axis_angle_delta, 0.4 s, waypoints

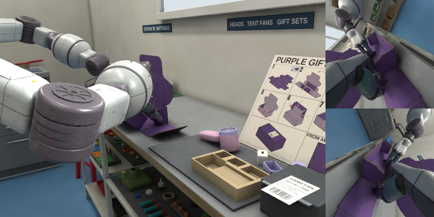R 765 -100 37, 59 0 -80, 0 100 0, 0, tips 20 49 153, 30 68 154, 6 66 154. L 765 110 33, 59 0 -81, 0 100 0, 23, tips 21 -36 153, 30 -80 154, 5 -80 154. Base. Camera 283 -1086 368, 44 86 -26, 88 -47 -6

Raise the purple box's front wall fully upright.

right position: 0.1 -0.1 -0.6; rotation: -0.25 0.96 -0.13 0.5; gripper: 0.0; thumb: 0.6 1.7 -0.6; index: -0.1 -0.9 -0.4; middle: 0.0 -0.9 -0.4
left position: -0.1 0.1 1.8; rotation: -0.32 0.76 0.57 4.4; gripper: 2.4; thumb: 0.0 0.0 0.0; index: 0.0 0.0 0.0; middle: 0.0 0.0 0.0
base: 0.0 0.0 0.0
